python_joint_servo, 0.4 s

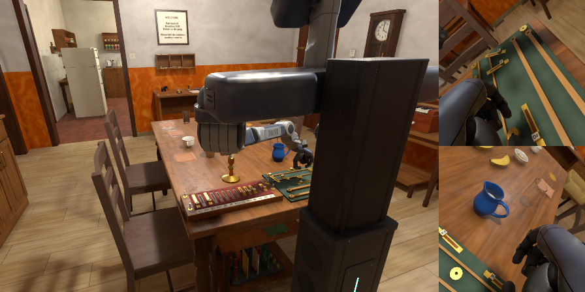R joints 72 51 -46 82 55 -83 -25, 498 -473 933, 0 0 -100, 99 15 0, 14, tips 17 27 107, 17 67 108, 6 44 74, -10 40 66, -21 40 59. L joints -29 66 -70 43 73 -51 -22, 417 -305 847, 0 0 -100, -7 100 0, 13, tips 17 -27 107, 17 -67 108, 6 -43 74, -10 -40 66, -21 -39 60. Torso joints 574. Base. Camera -449 394 1375, 88 -30 -36, -32 -95 -1
right.servo_j([1.260, 0.886, -0.803, 1.436, 0.958, -1.449, -0.441])
right.gripper.move(0.014)
right.move_thumb(0.017, 0.027, 0.107)
right.move_index(0.017, 0.067, 0.108)
right.move_middle(0.006, 0.044, 0.074)
right.move_ring(-0.010, 0.040, 0.066)
right.move_little(-0.021, 0.040, 0.059)
left.servo_j([-0.497, 1.160, -1.218, 0.753, 1.274, -0.886, -0.390])
left.gripper.move(0.013)
left.move_thumb(0.017, -0.027, 0.107)
left.move_index(0.017, -0.067, 0.108)
left.move_middle(0.006, -0.043, 0.074)
left.move_ring(-0.010, -0.040, 0.066)
left.move_little(-0.021, -0.039, 0.060)
torso.move(0.574)
base.move(0.000, 0.000, 0.000)

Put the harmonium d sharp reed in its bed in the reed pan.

right.servo_j([1.261, 0.884, -0.804, 1.436, 0.957, -1.447, -0.442])
right.gripper.move(0.013)
right.move_middle(0.007, 0.044, 0.074)
right.move_little(-0.021, 0.040, 0.060)
left.servo_j([-0.538, 1.106, -1.230, 0.648, 1.314, -0.795, -0.481])
left.move_middle(0.006, -0.044, 0.074)
torso.move(0.575)
